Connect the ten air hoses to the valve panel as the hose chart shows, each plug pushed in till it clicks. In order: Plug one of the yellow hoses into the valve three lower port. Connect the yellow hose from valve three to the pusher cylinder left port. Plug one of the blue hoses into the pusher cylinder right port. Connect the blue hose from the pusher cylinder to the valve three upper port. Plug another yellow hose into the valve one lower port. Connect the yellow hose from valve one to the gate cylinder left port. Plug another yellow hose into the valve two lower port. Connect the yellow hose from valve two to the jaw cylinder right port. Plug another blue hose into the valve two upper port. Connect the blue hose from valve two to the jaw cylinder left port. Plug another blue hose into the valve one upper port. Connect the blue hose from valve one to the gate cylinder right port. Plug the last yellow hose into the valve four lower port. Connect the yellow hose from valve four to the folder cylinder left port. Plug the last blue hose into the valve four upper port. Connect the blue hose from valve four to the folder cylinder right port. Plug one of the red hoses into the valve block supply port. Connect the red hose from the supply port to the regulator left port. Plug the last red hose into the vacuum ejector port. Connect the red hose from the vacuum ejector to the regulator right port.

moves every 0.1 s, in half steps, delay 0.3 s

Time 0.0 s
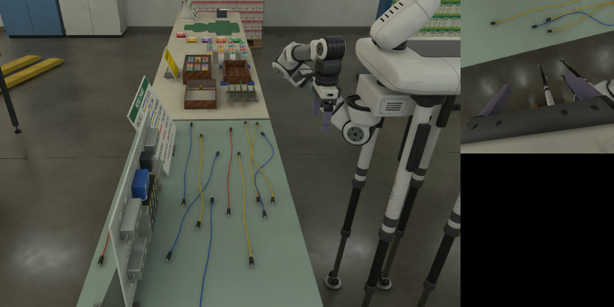C532 R569635513499600501496499600110e553616593

hold
B500502500
B501508500
B502516500
B502523500
B502529500
B503534500
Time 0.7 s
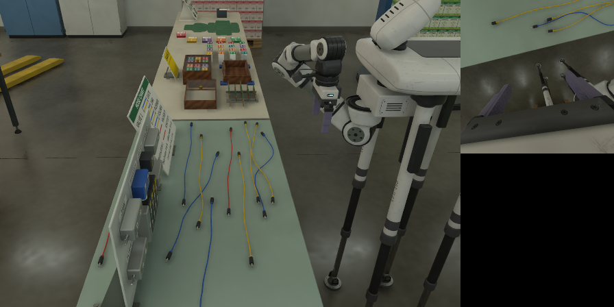C532 R569635510499600500496500600110e553616590

B504537500
B504538500
B504537499
B503535499
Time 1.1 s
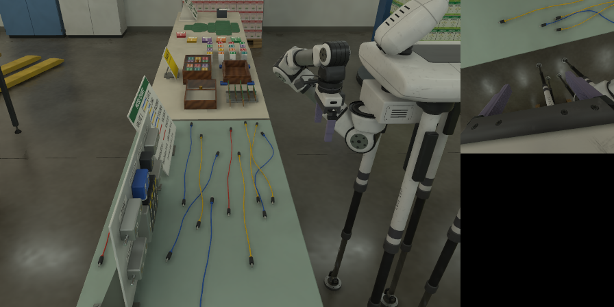C532 R568635496499600500496499600110e552616576

B503531500
B502525500
B502518500
B501511500
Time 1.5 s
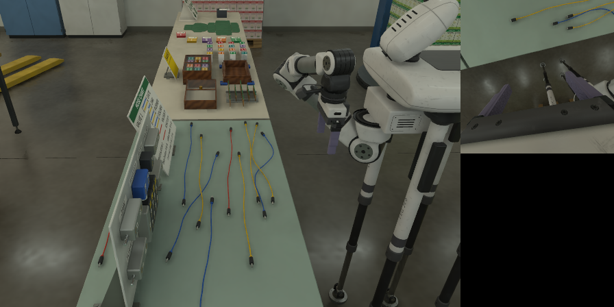C532 R567635480499600501497499600110e551616560

hold
hold
hold
hold
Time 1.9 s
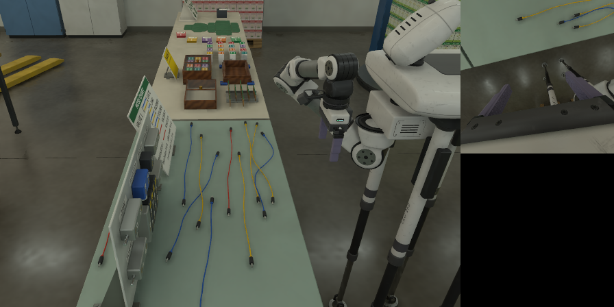C532 R567635475499600501497499600110e550616555

hold
hold
R502500498500502498500
R503504493497506495500
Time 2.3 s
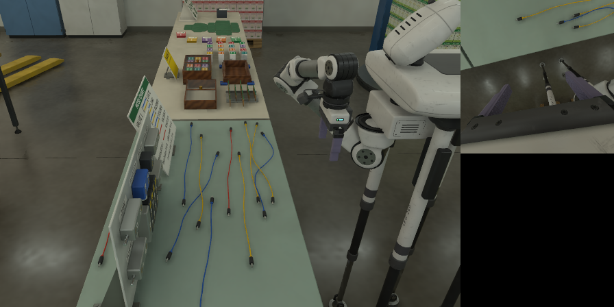C532 R567635475499600501497499600110e550616555

R503506487492510491500
R506508480489514486500
R509508474486520480500
R512508467485526477500
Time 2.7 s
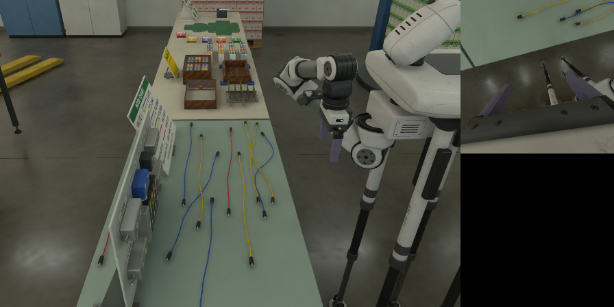C532 R567636473503600498501502600110e550617556

R512506461484532471500
R513504456480536463500
R510498451479542457500
R507492445480548451500
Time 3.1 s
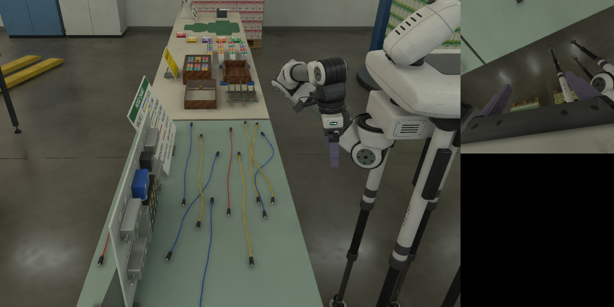C532 R569638466519597484521512597110e549620557

R502482440480552445500
R495474438483556438500
R483466436485558430500
R469458437486560421500
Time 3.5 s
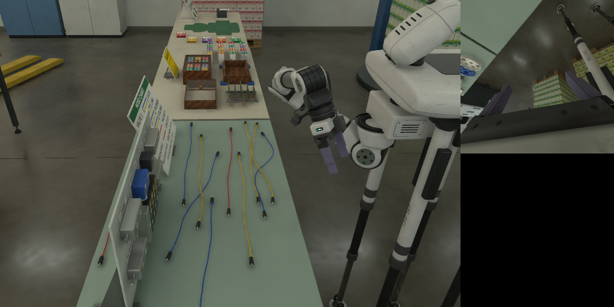C532 R571636454541582460558511581110e546627560

R451452439486562413500e488554523
R431448443489564406500e490554522
R408448452491562398500e492556522
R386454460492560391500e494556522
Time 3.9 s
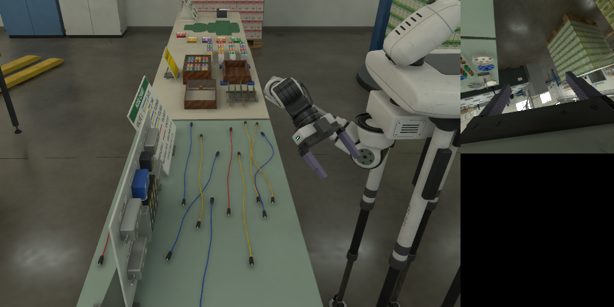C532 R562626439553541426584468543110e544636564

R362466474491558387500e497558523
R344482485488556382500e499560523
R329502501485552379500e501562522
R318526517481550377500e502562520
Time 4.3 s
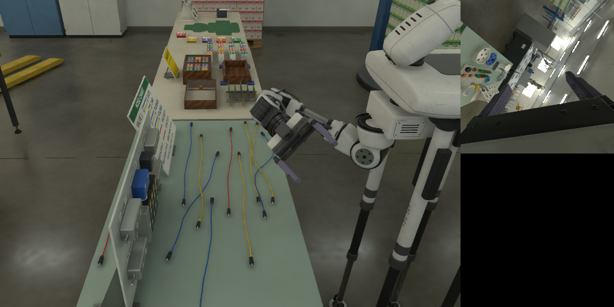C532 R536617432531499405545412516110e542647568

R322544529478550382500e504556518
R344544535478548396500
R371532537480546412500
R390524543480546422500
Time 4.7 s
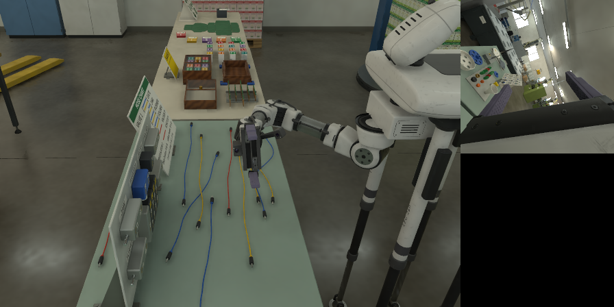C532 R502622435488478403475407525110e542660572

R402526551483546426500e505474503
R416534558485546430500e509456506
R431544563488546433500e509458504
R446556566491546437500
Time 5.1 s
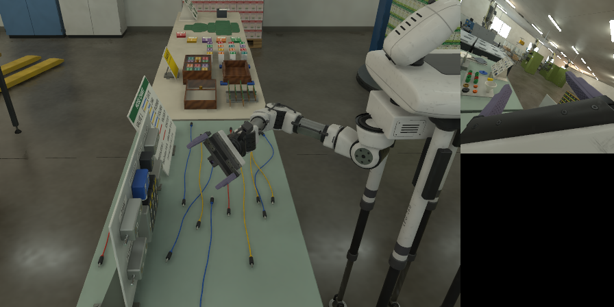C532 R477628444444485418439441553110e543659573

R459564570494546440500
R474568573496546444500e508464500
R485566575497544447500e511462502
R497564574498542453500e511466502
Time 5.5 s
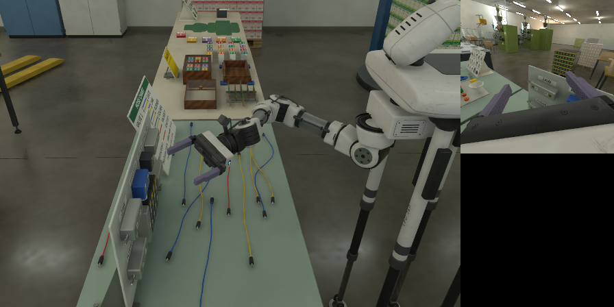C532 R464640459419512443442477578110e545652574

R505560573501540457500e509474502
R514554567502538463500e509474502
R519544561501534467500e509478502
R522538555502530471500e508478500
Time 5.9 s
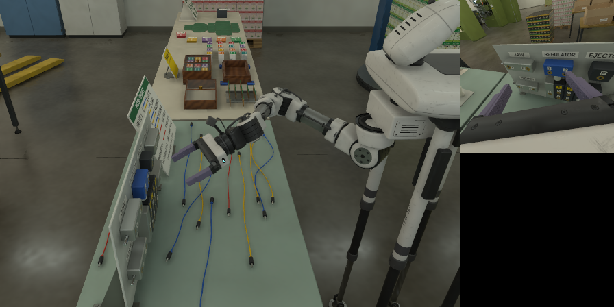C532 R463654475415542469465497593110e547646575

R520530547503526477500
R520524539504520481500
R518518529503516485500
R513512522502512489500
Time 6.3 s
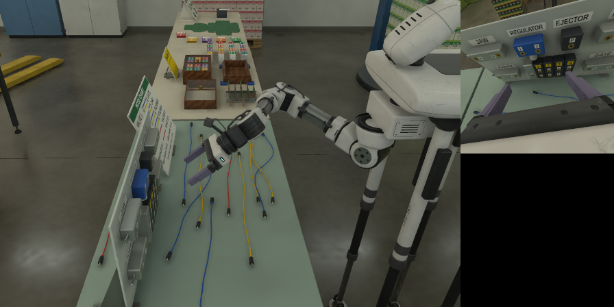C532 R468663488422561491489501599110e549641576

R507508513503508493500
R503504505
hold
hold
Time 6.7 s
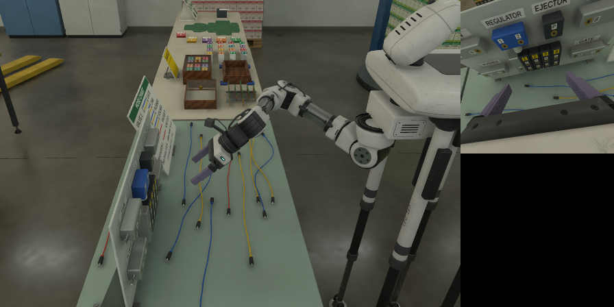C532 R470665492425567497497500600110e550640576

R499508527500506500460
R497516556500514498460e520504527
R495526583500520498460e530506539
R496530599500524498500e536510544
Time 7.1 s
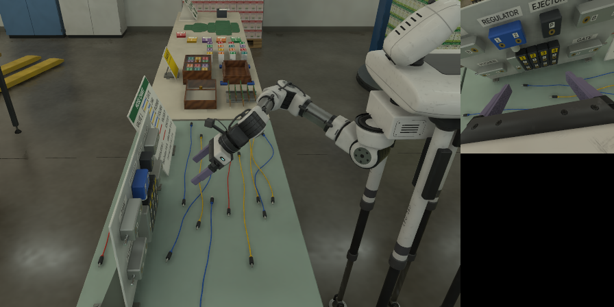C532 R471666494426567499499500600110e550641577

R496532607500526498460e538514543
R494532609500528498460e537516541
R496534609500528498462e536514537
R496534609500526498500e536516535
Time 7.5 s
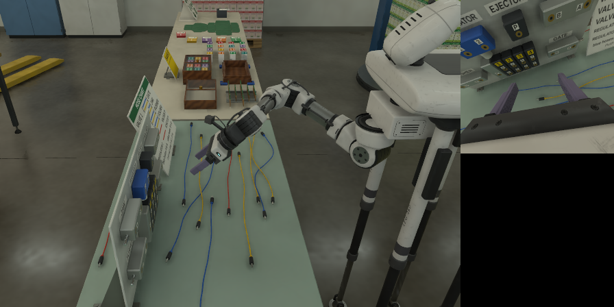C532 R470672515428568511516500599067e558643586

R496532609500526498500e535514532
R496532607500528498500
R496532607500528498500
R496532607500526498500e527516521
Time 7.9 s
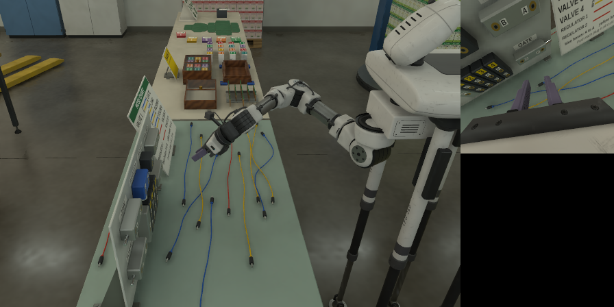C532 R469680539432569525535501594029e566646594

R494532609500526498500e526510519
R496530607500526498500e522512516
R496532607500528498500e517514513
R496530607500528498500e515518511
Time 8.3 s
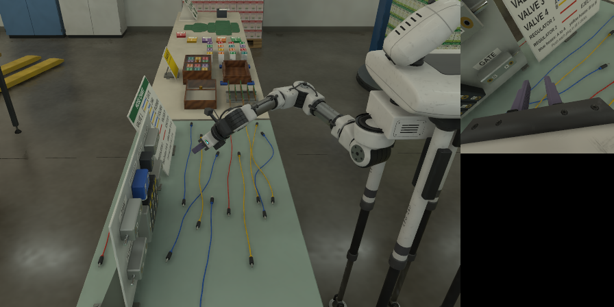C532 R468688566441570539556501583029e572650599

R496532609500526498500e512520510
R496532607500526498500e510518508
R495530605500526498500e505516505
R495530605500526498500e503518504
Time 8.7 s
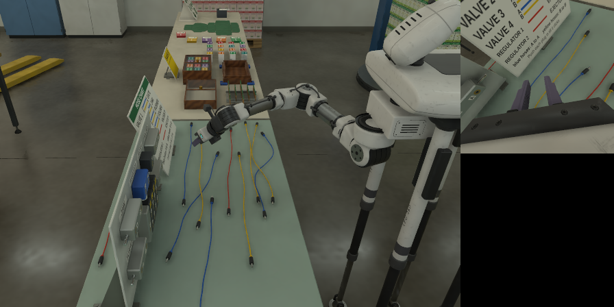C532 R467694587450572549570500572029e575654602

R498532607500526498500e494518499
R498532607500526498500e491522498
R495532605498526500500e482520493
R495536603498526500500e480520490
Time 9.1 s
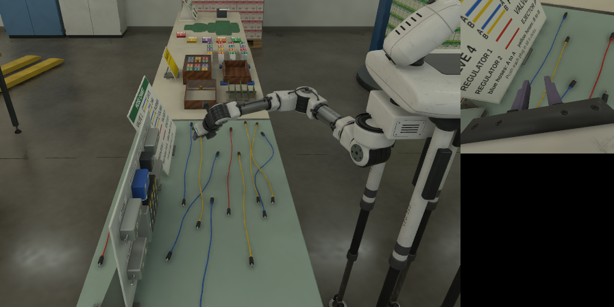C532 R466701614463573558584500554029e575658602

R496540601500526500500e470528486
R496548597500524498500e467530480
R496558591500522498500e460532476
R497562582500520500500
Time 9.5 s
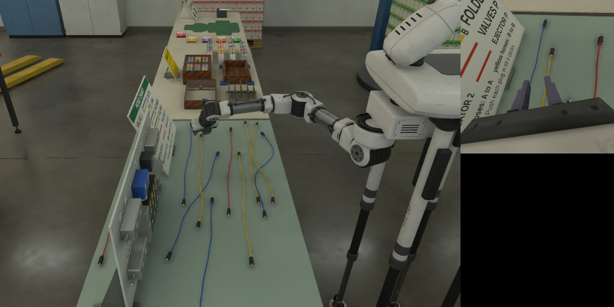C532 R466709637476574563593500536029e571663600

R495556566500516500500
R496546548500512500500
R497524523
hold
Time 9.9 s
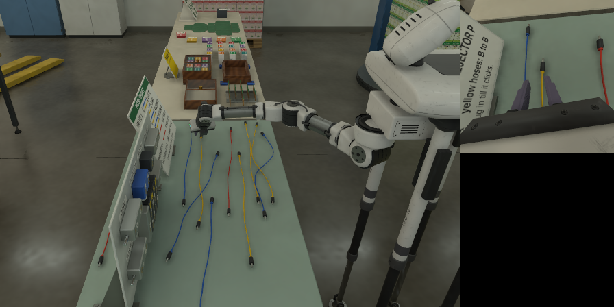C532 R465722654485575565597500523029e562671594

R500498500
R500500500
hold
hold
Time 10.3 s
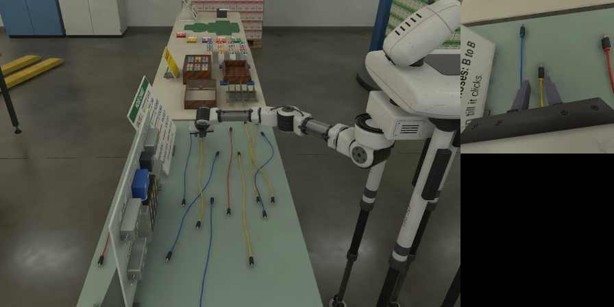C532 R465723656486575565598500521029e559673592

R498500498
R498500498500502500500
hold
R500500500500500500500
hold
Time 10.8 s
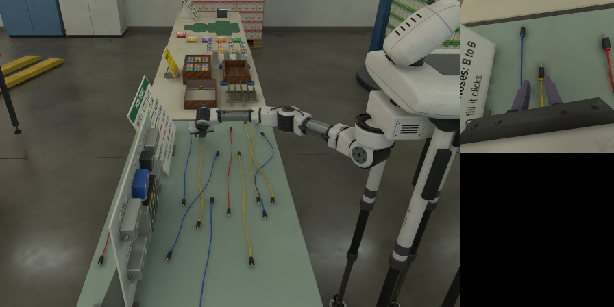C532 R465724656486574565598500521029e559673591

hold
R503504516
R507508531
R506510538
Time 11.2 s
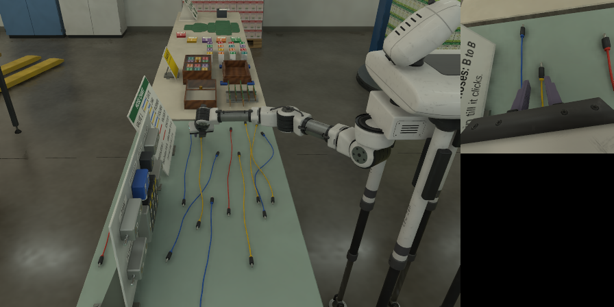C532 R465724656486574565598500521029e559673591

R507510535500502500500
R508516527
R510522518
R519518510
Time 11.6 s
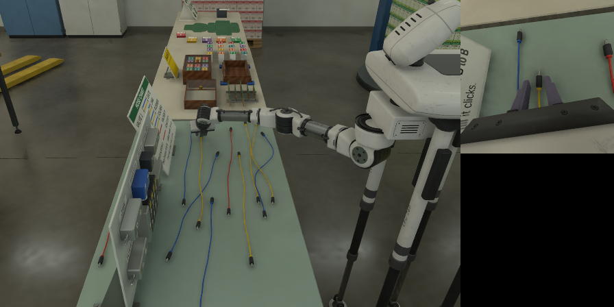C532 R466726663487575565598500520029e557675589

R526512509
R520506506
R506502501
hold
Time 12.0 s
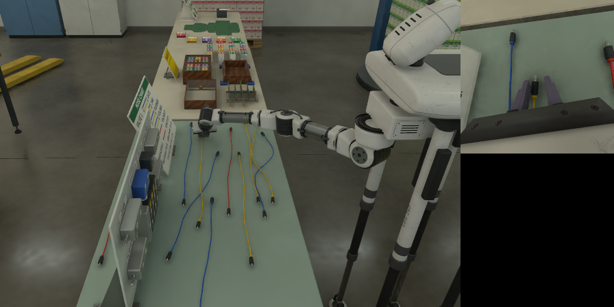C532 R470729666487574566598500520029e560677592

hold
hold
R502500489e509490506
R504498481
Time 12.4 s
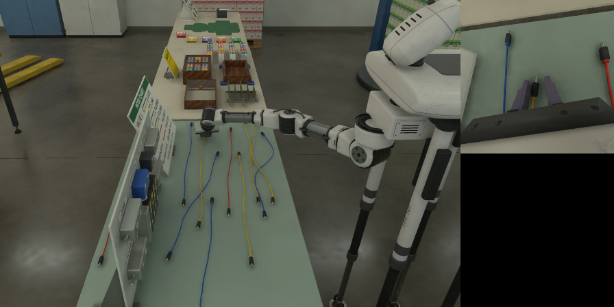C532 R471729666487574566598500520029e561677593

R503498487
hold
hold
hold
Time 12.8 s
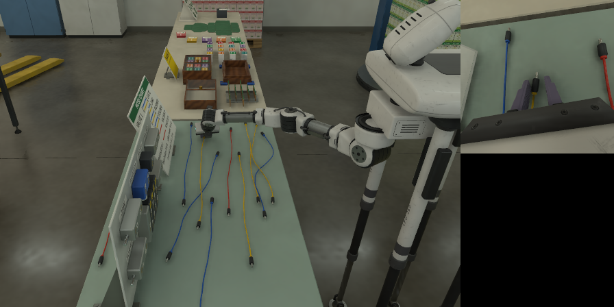C532 R472729664487574566598500520029e563675594

hold
R502500502
hold
hold
hold
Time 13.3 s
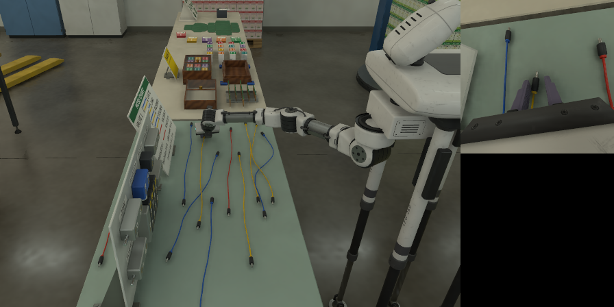C532 R472729664487574565598500520029e563675594

R500500500500500500471
hold
hold
hold
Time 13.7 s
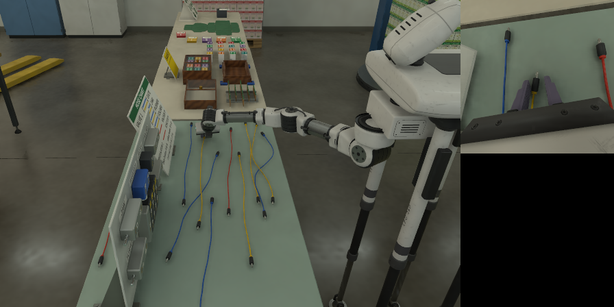C532 R472729664487574565598500520029e564675595

hold
hold
hold
hold
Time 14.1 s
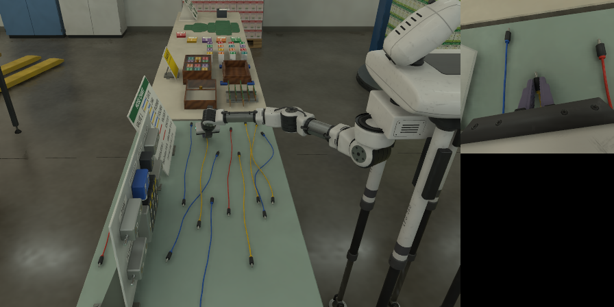C532 R472729664487574566598500520012e564675595

R500486482500496500500
R500466461500492502500
R502444442500488502500
R501434428500486500500e538456527
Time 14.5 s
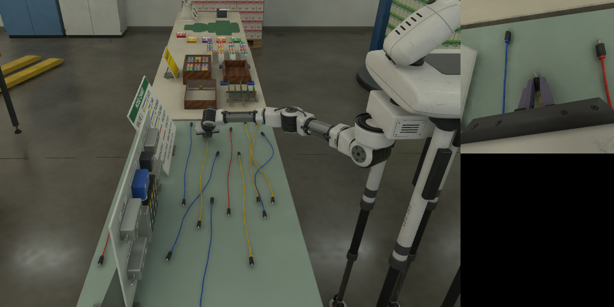C532 R472728662486574565598500521012e565675596

R499434418500484500500
R498444411498482498500
R495460405498480498500
R491472398500476500500e514482507
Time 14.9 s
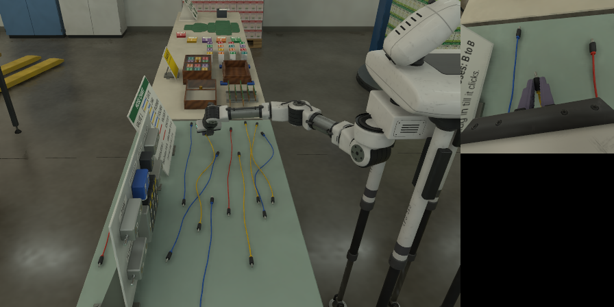C532 R472717650480574565596500530012e574667602

R488486394500474500500e509484504
R488492392500474500500e504486501
R486494393498474500500e498492498
R486494393498474500500e495496497
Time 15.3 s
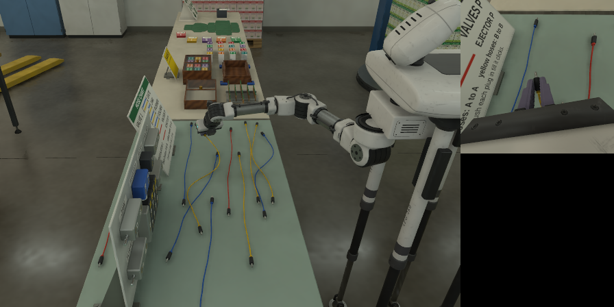C532 R470709625468574559588500547012e578663604

R486494393500474500500e486496493
R487494390500474500500e484494491
R488494392498472500500e484496491
R486496395498472500500e479496488
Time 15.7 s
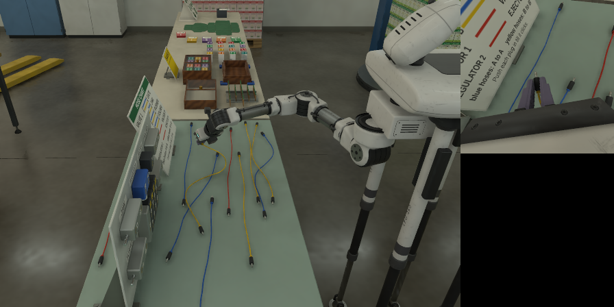C532 R467708605458574553579500562012e576661603

R486496393500474500500
R487494390500474500500
R488494392500474500500e467496478
R486496395500474500500e467496478
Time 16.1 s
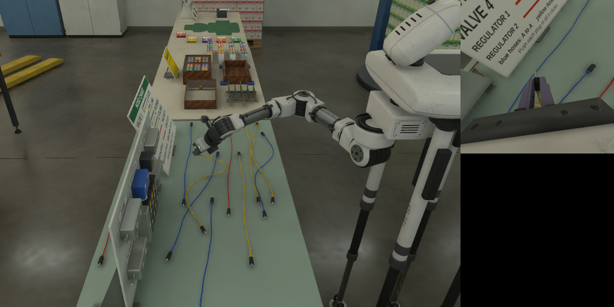C532 R464707578447574542563500578012e572660600

R486496393500472500500e464500475
R488496392500472500500e464500473
R488496392498474500500e461496467
R488494392498474500500e460496465
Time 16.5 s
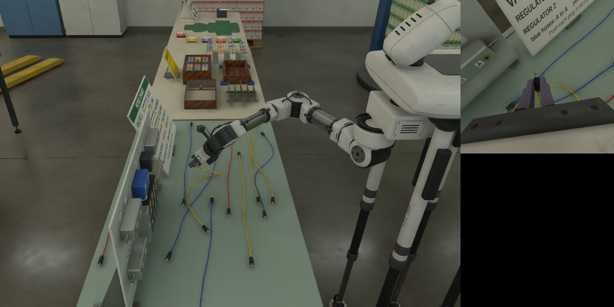C532 R461706554440574531545500589012e564660595

R490496392500472500500e460502463
R489498390500472500500e462500463
R492500391500470500500e461504459
R494504391500470500500e463506459
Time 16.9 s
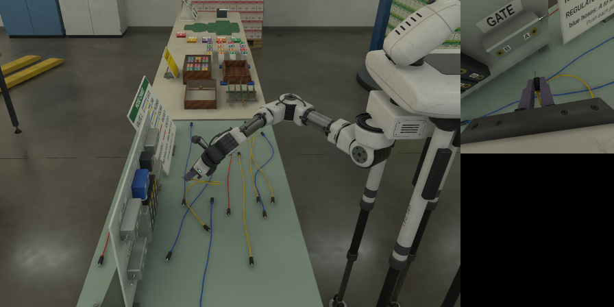C532 R458705533436574520529500596012e555660588

R485512397498470500500e462508455
R473516410498472500500
R460516443500482500500
R452514477
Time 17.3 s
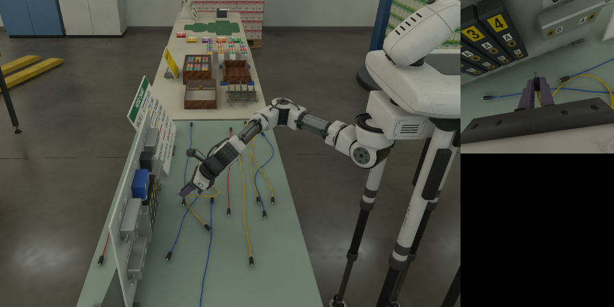C532 R456706509433574505507499600012e547661578

R468508494
R490502500
hold
R500500502
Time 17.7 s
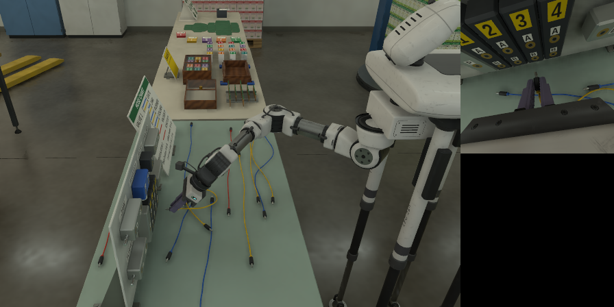C532 R447709499433574498497500600012e542664571

hold
hold
R493498504500500508500
R487496507499500515500
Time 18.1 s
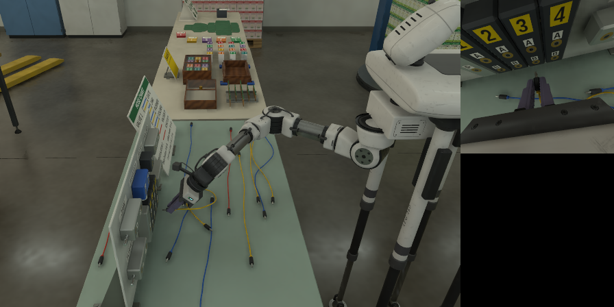C532 R447709499433574498497500600012e542664571

R487498505498500511500
R486498501e500500500
R480500500
R478500501
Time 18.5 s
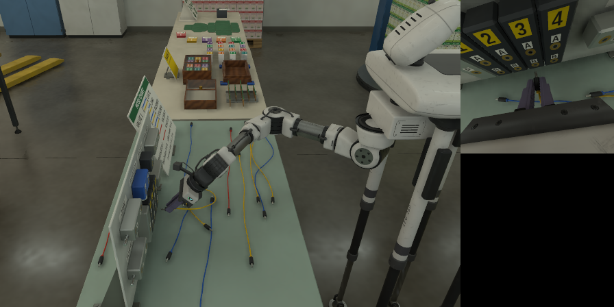C532 R445708500428569497496500600012e542665572

R485502499
hold
hold
hold
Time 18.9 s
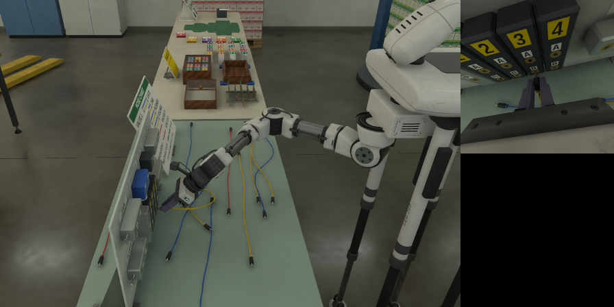C532 R441708500428569497497500600012e541665570

R488500500
R479502498500502502500
R475502499
R477504499499500504500
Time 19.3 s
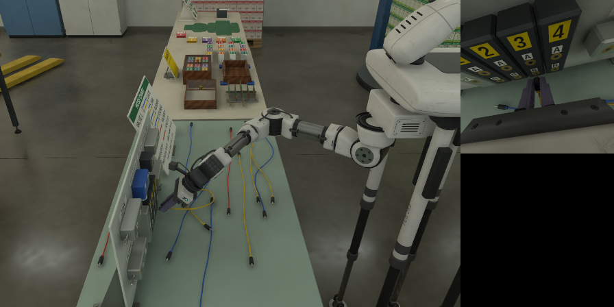C532 R441708500428569498497500600012e541666570

R475504499498500509500e497502496
R479504498500500508500
hold
hold
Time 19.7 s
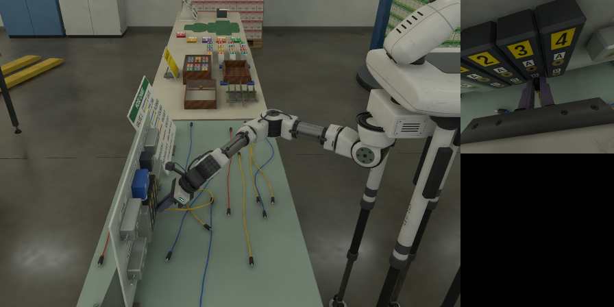C532 R438708500427568498498500600012e540666569

R492502500498500502500
R504502501500500498500
R506502501
hold
